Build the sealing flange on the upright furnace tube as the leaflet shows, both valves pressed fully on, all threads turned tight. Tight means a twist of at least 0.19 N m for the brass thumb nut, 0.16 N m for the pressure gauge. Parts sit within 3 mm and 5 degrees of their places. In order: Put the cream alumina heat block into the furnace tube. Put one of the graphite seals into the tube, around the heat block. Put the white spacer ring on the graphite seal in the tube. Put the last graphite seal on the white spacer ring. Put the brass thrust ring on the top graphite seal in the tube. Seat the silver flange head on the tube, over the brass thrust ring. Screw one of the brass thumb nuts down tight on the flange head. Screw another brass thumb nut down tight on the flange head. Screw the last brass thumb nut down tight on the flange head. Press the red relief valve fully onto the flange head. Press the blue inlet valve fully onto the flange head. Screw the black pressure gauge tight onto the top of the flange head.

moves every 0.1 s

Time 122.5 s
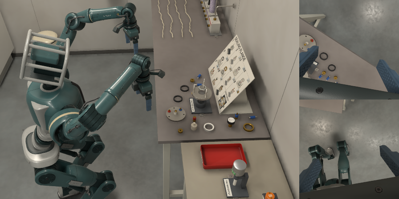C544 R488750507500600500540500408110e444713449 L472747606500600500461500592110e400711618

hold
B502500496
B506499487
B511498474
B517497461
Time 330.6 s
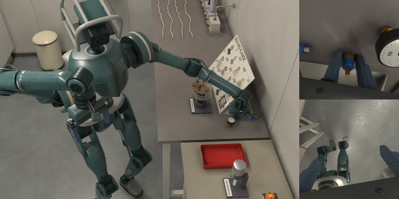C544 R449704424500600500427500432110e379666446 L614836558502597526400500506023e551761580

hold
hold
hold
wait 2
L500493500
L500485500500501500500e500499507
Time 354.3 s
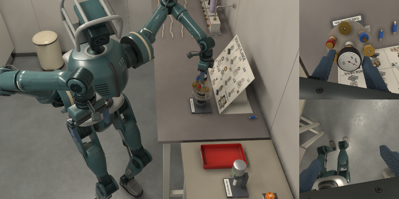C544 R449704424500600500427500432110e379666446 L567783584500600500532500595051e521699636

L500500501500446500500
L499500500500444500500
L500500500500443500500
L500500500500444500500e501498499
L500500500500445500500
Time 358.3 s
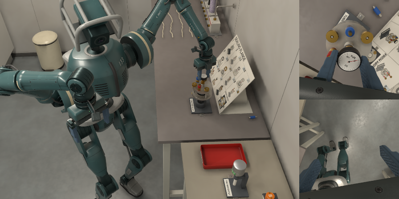C544 R449704424500600500427500432110e379666446 L567783584500600500591500542041e524677620

L500500500500523500500
L500500500500545500500
L500500500500556500500
L500500501500556500500
L500500501501557500500
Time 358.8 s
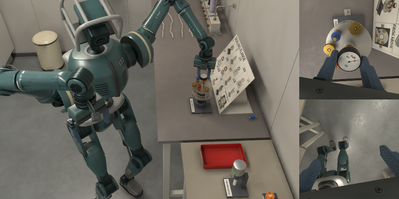C544 R449704424500600500427500432110e379666446 L567783584500600499596500472041e523682625

L501500501501557500500
L501500500501556500500
L501500501501556500500
L501500501501555500500e498511508
L501500501501556499500
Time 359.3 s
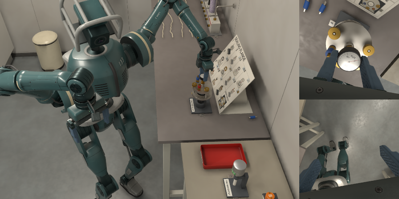C544 R449704424500600500427500432110e379666446 L567783584499600499517499401041e522688629

L501500501501556499500
L501500500501556499500
L501500500501556499500
L501500500501556499500
L501500500501556499500
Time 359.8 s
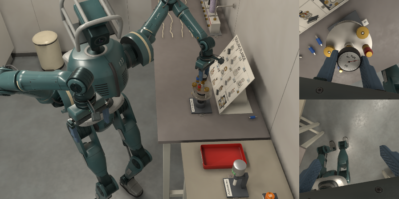C544 R449704424500600500427500432110e379666446 L567783584499600500425499434041e522692632

L501500500500556499500
L501500500500556499500
L501500500500555499500
L501500500500556499500
L501500500500557499500e498507505
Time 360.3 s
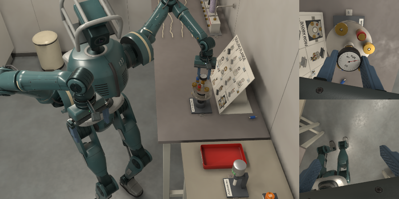C544 R449704424500600500427500432110e379666446 L567783584499600500404499529041e521695633

L500499500500556499500
L500499500500556499500
L500499500500556499500
L500499500500556499500
L500499500499556499500
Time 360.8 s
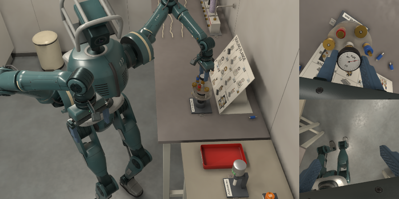C544 R449704424500600500427500432110e379666446 L567783584500600501475499597041e521697635

L500499500499556499500
L500499500499556500500
L500499500500553500500
L500499500500533500500e498505504
L500499501499514500500
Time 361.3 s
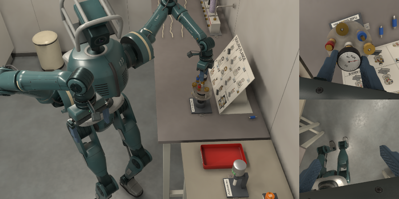C544 R449704424500600500427500432110e379666446 L567783584500600500552500585041e521699636

hold
hold
L500499501500499500510
hold
hold
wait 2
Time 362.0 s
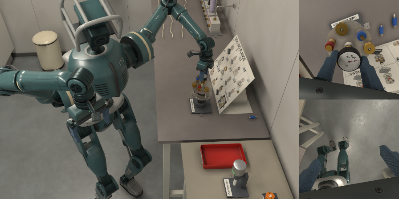C544 R449704424500600500427500432110e379666446 L567783584500600500553500585041e521700636

hold
hold
hold
L500500499500496500500
L500500500500478500500
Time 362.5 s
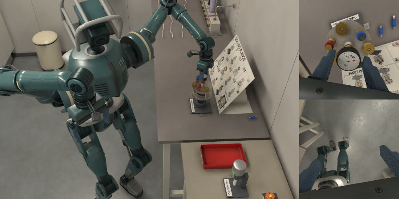C544 R449704424500600500427500432110e379666446 L567783584500600500548500588051e520699636

L500500500499457500500
L500500500499446500500
L500500500500444500500
L500500500500443500500
L500500500500444500500
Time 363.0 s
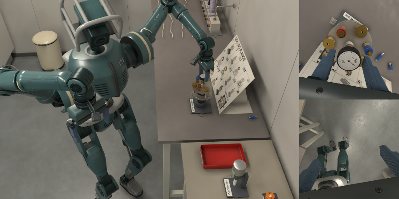C544 R449704424500600500427500432110e379666446 L567783584500600500455500589051e521697635

L500500500499445500500e500498499
L500500500499444500500
L500500500500444500500
L500500500500444500500
L500500500500444500500
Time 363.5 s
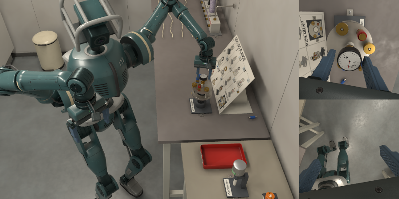C544 R449704424500600500427500432110e379666446 L567783584500600500400500509051e521695634

L500500500500443500500
L500500500500444500500
L500500499499444500500e500496498
L500500500499443500500
L500500500500444500500
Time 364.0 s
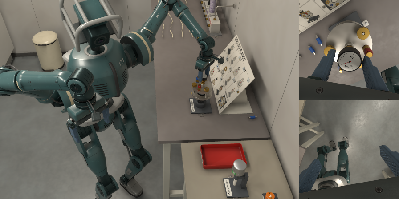C544 R449704424500600500427500432110e379666446 L567783584499600500433499426051e521692632

L500500500500444500500
L500500500500444500500
L500500500500444500500e500494496
L500500500500444500500
L500500500500444500500
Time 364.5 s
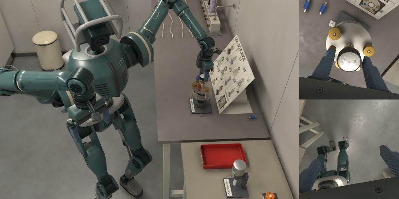C544 R449704424500600500427500432110e379667446 L567783584500600500537500407051e522688629

L500500500500443500500
L500500500500444500500
L500500499499444500500
L500499500500444500500e501491493
L500499500500443500500
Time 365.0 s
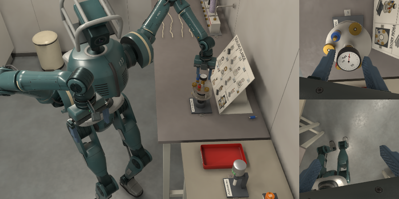C544 R449704424500600500427500432110e379666446 L567783584500600500598500483051e523683625

L500500500500444500500
L500501500499448500500
L500500500499467500500
L500500500500487500500
hold
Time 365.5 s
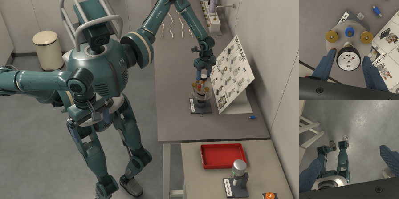C544 R449704424500600500427500432110e379666446 L567783584500600500591500542051e524678620

L500500500500500500460
L500500500500500500460
L500500500500500500460
L500500500500500500460
L500500500500500500490
L500500500500500500490
L500500500500500500490
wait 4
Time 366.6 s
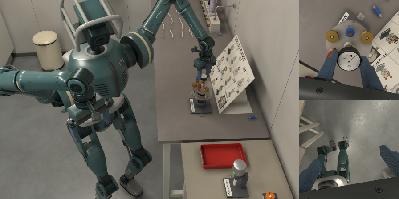C544 R449704424500600500427500432110e379666446 L567783584500600500591500542041e524678620

L500500500500524500500
L500500500500547500500
L500500500500556500500
L500500500501556500500
L500500500501558500500
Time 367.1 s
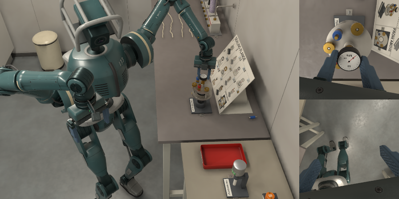C544 R449704424500600500427500432110e379666446 L567783584500600500595500470041e523683625

L500500501500558500500
L501500501500558500500
L501500500501557499500e498512510
L501500500500558499500
L501500500500558500500
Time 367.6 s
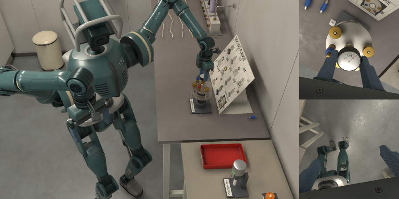C544 R449704424500600500427500432110e379666446 L567783584500600500522500402041e522689630

L501500500501558500500
L501500500500557500500
L501500501500558499500
L501500500500558499500
L501500500501557499500
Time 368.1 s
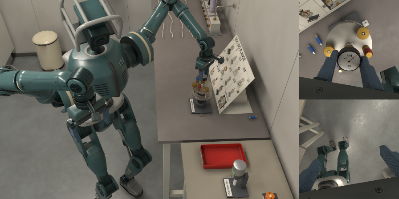C544 R449704424500600500427500432110e379666446 L567783584499600500427499432041e521692632

L501499500500558499500
L501499500500558499500
L501499500501557499500
L501499500500558499500e499508504
L501499500500558499500
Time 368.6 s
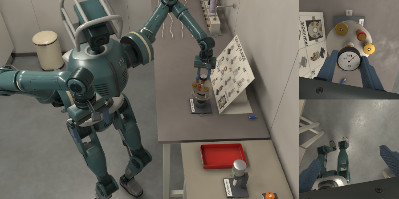C544 R449704424500600500427500432110e379666446 L567783584499600500405499530041e521696634

L500499500500557499500
L500499500500558499500
L500499500500558499500
L500499500500558499500
L500499500500558499500
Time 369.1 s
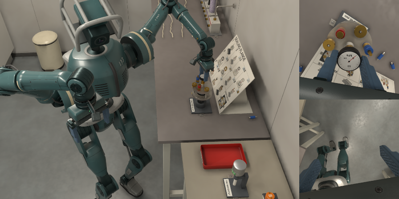C544 R449704424500600500427500432110e379666446 L567783584500600500477500597041e521698635

L500499500500555499500
L500499500500543500500
L500499500500529500500e499505503
L500499501500522500500
L500499501501519500500
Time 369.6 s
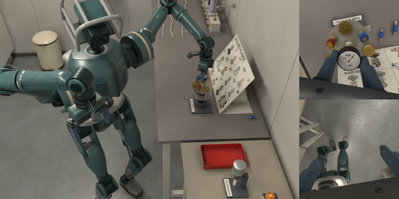C544 R449704424500600500427500432110e379666446 L567783584500600499543501590041e520699636

L499499501501513500500
hold
hold
L500499501501503500510
hold
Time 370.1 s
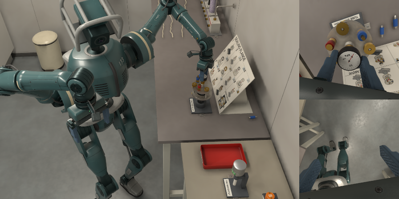C544 R449704424500600500427500432110e379666446 L567783584500600500551500586043e520700636

hold
hold
hold
hold
L499491500
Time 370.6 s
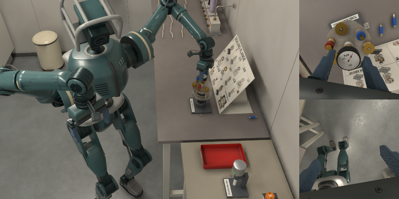C544 R449704424500600500427500432110e379666446 L567783584500600500553500585051e520700636

L499480500
L499470500
L497465499
L496469499
L496478499
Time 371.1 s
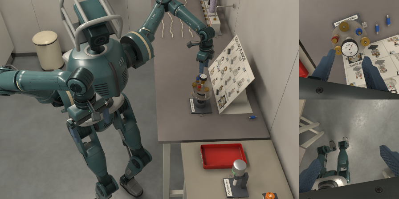C544 R449704424500600500427500432110e379666446 L566768584500600500553500585051e516696637

L498489500
hold
hold
hold
hold
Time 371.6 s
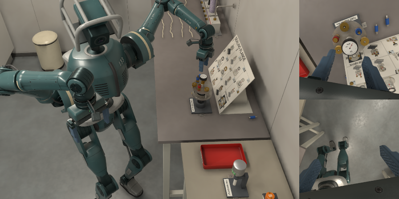C544 R449704424500600500427500432110e379666446 L565766584500600500553500585051e515696638

hold
hold
hold
hold
hold
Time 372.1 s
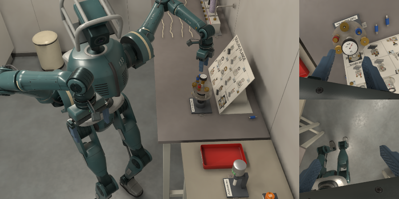C544 R449704424500600500427500432110e379666446 L565766584500600500553500585051e515696638

done
